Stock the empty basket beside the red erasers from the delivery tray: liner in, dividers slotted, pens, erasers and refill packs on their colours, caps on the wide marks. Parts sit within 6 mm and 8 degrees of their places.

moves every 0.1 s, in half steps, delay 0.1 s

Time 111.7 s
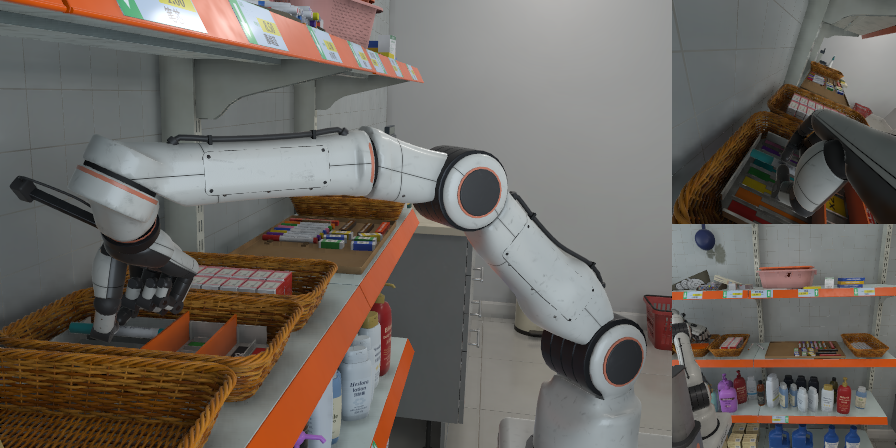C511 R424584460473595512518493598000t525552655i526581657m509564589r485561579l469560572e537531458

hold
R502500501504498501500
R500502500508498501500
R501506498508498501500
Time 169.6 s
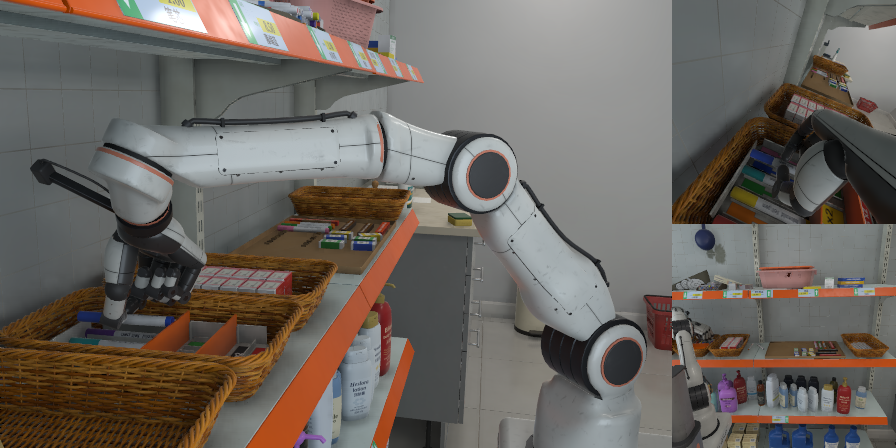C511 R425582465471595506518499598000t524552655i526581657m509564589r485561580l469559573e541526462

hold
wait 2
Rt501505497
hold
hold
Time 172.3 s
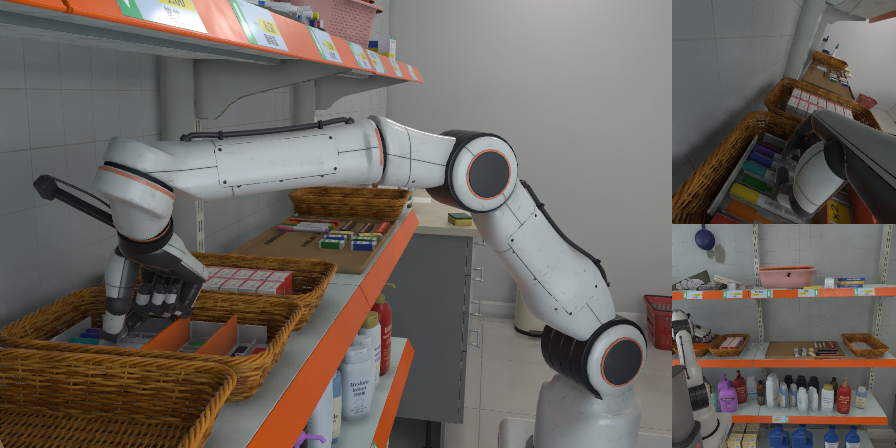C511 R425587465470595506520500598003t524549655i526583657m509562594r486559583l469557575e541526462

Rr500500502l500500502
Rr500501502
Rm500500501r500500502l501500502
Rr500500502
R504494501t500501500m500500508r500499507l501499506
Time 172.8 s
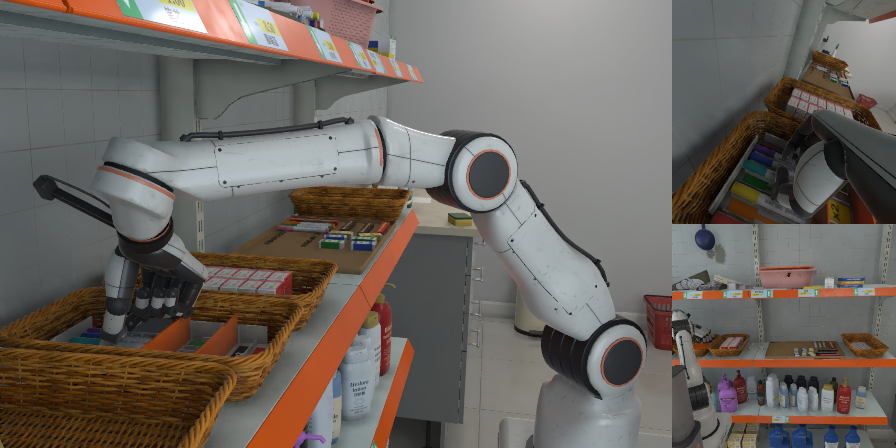C511 R425587465470595506520500598003t524549655i525585656m509562598r486558587l469556579e541526462

R504476506502500501500i500499500m500500503r500500503l500500502
R507456515i500499500m500500503r500500503l500500502
R514440542506498500500m500500503r500499502l501500502
R523436569513498500500r500499502l501500502
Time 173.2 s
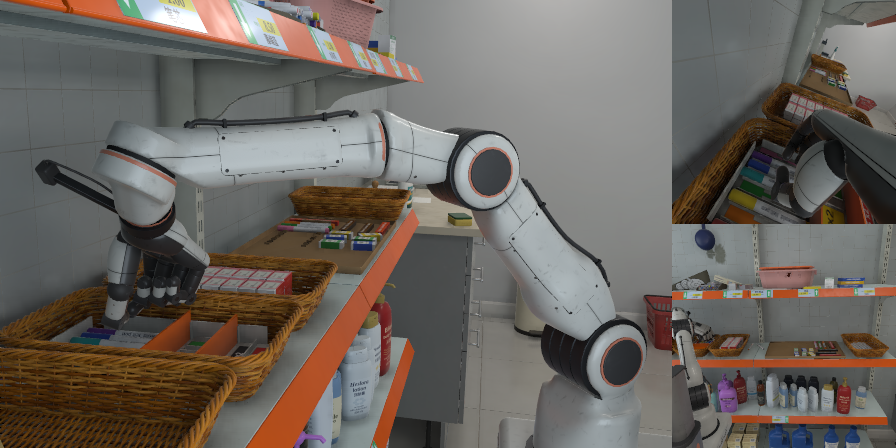C511 R426581467470595507519499598002t525550655i525585657m509562602r486558591l469556582e542525463

R527444587513500499500r500499502l501500502
R530454597513500499500r500500501
R530468603511500498500
R533478606509500499500
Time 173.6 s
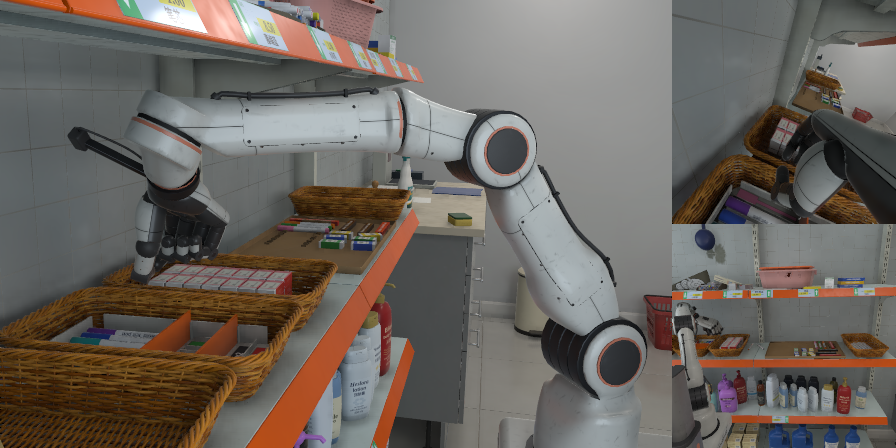C511 R431570487470594516518489598002t525550655i525585657m509561605r486557594l470556585e549519468

R534488609507502498500
R533494611
R532498608504502500500
R532502608
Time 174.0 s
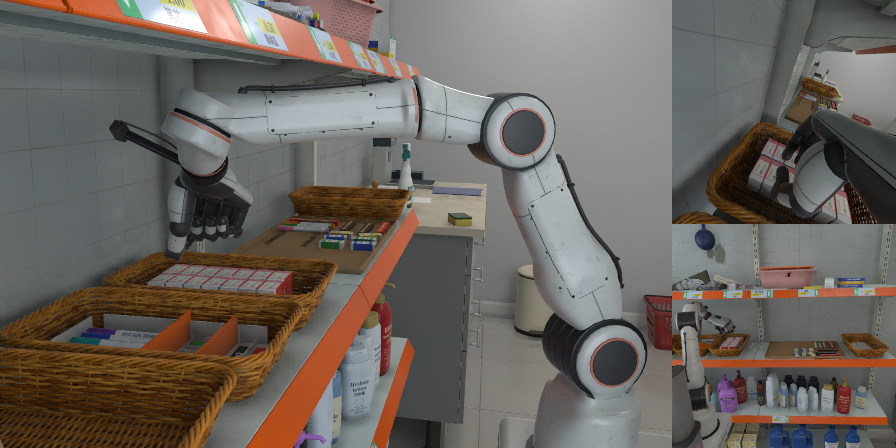C511 R437568511471594519518486597002t525550655i525585657m509561605r486557594l470556585e557514476

R532504608503502499500
R531506610
R531506610501502498500
R532508608
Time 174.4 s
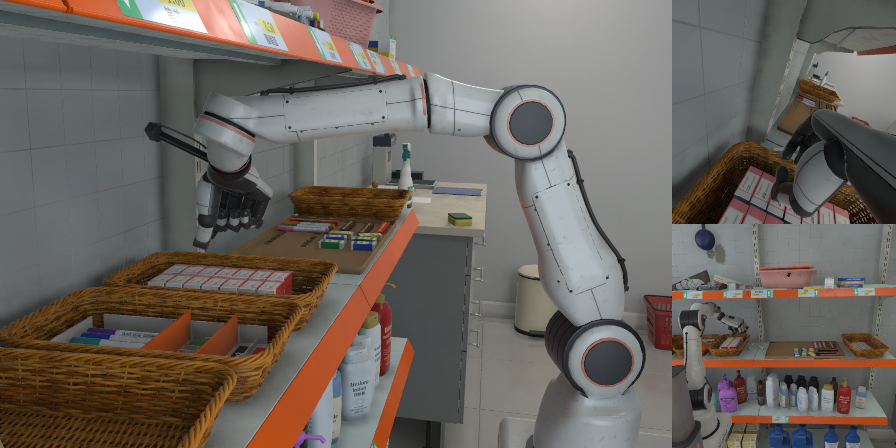C511 R444569534472594519518485597002t525550655i525585657m509561605r486557594l470556585e563511482

R532508608501504498500
R532508608
R529510609501502498500
R529510609501502498500
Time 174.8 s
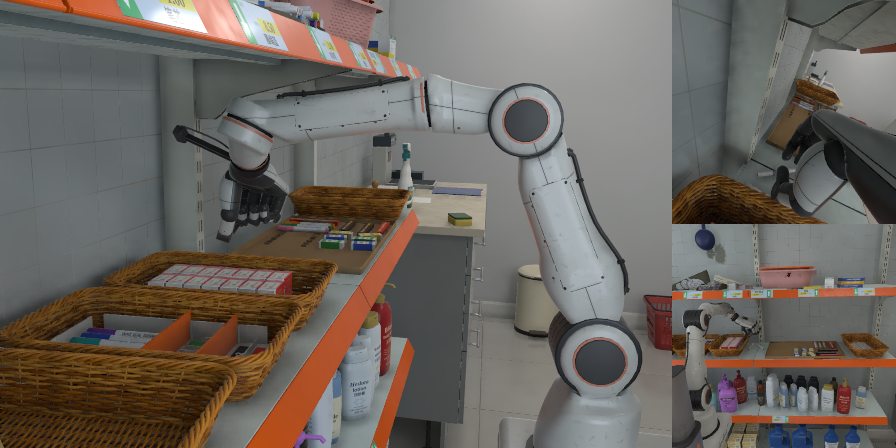C511 R450571558474595519519486597002t525550655i525585657m509561605r486557594l470556585e565511487

R530510607
R531508606502502501500
R533508606
R530512607504504500500
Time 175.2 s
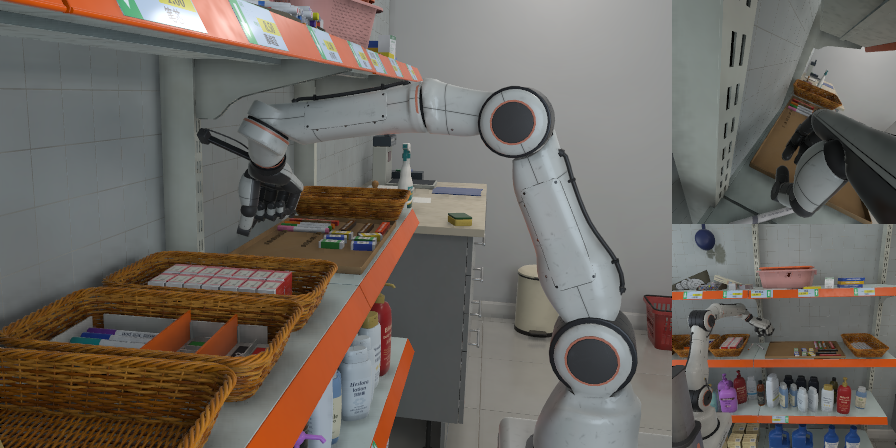C511 R456574581476595519520486597002t525550655i525585657m509561605r486557594l470556585e565511494

R532512608
R530512607504502500500
R530510607504502500500
R530512607
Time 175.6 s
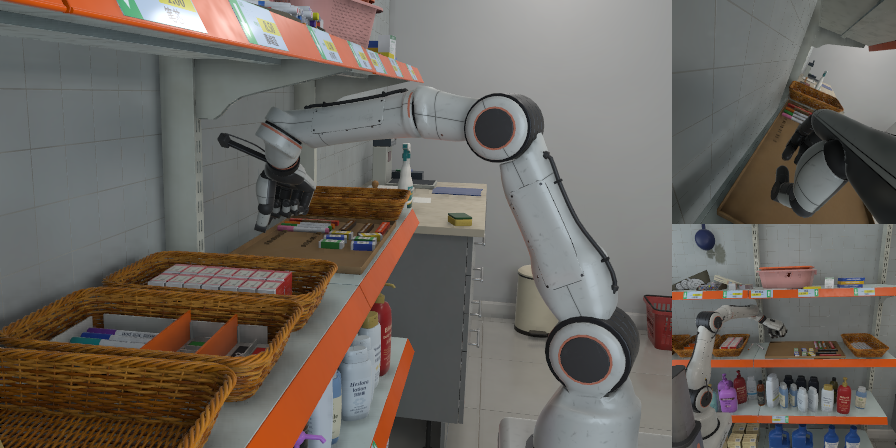C511 R462577605477595520521485596002t525550655i525585657m509561605r486557594l470556585e562514501

R531510606506502502500
R532510608506502500500
R530512607
R529514605
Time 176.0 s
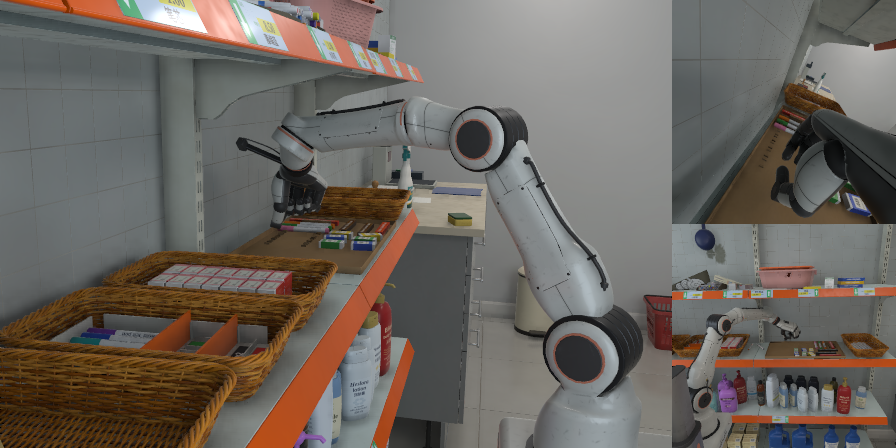C511 R468579628478595522522483596002t525550655i525585657m509561605r486557594l470556585e559519512

R531514606506500502500
R531514606
R530516601505500504500
R528516596505500504500
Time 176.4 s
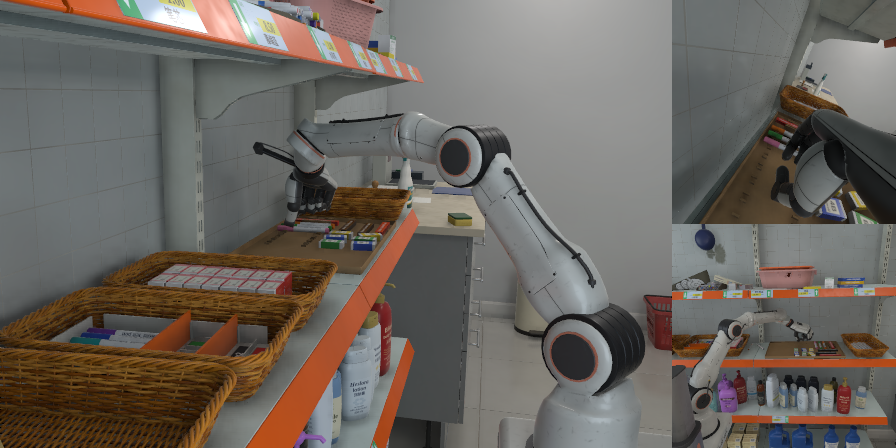C511 R475583651477595523522482596002t525550655i525585657m509561605r486557594l470556585e556527524

R521514574506498502500
R514510552
R508506531
R504502517
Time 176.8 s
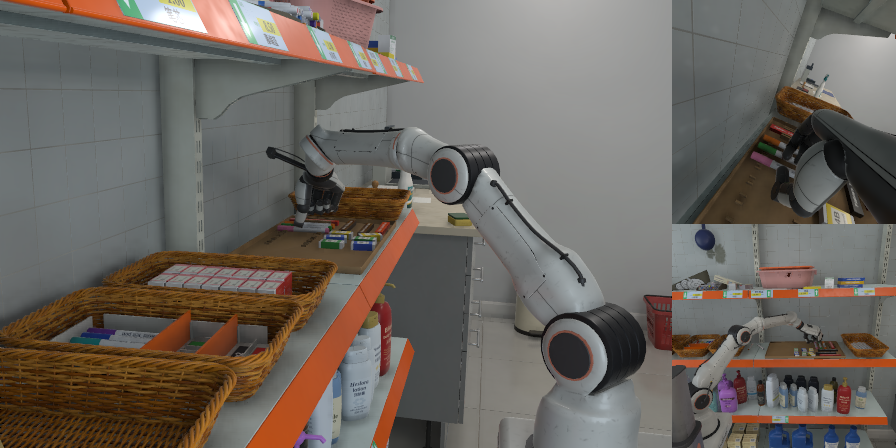C511 R479586666476594524521480596002t525550655i525585657m509561605r486557594l470556585e555536535

R503500508
R502498501
hold
R500496496502500501500
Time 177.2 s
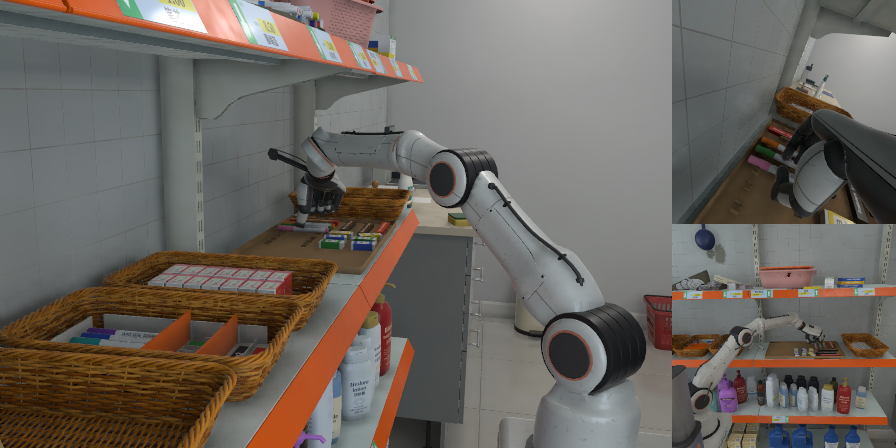C511 R479586668476594525521480596002t525550655i525585657m509561605r486557594l470556585e554538536

hold
hold
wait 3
R500498496
R500498494
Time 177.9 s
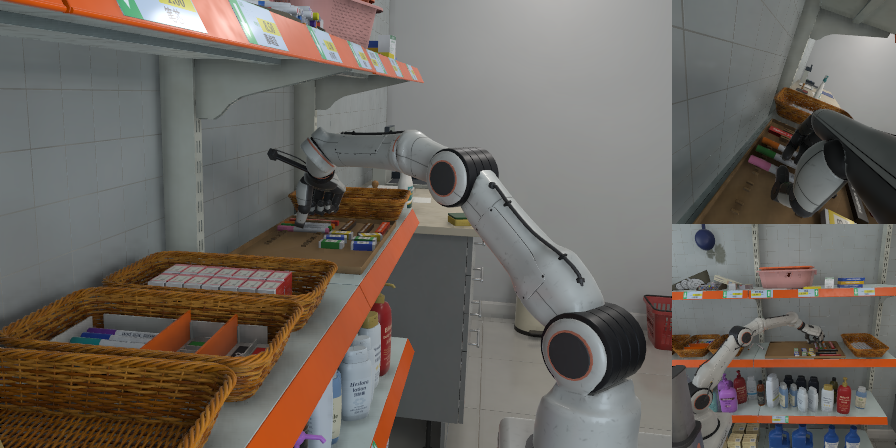C511 R479586668476594526521479596002t525550655i525585657m509561605r486557594l470556585e555537536

hold
hold
hold
R503498499
R503504497
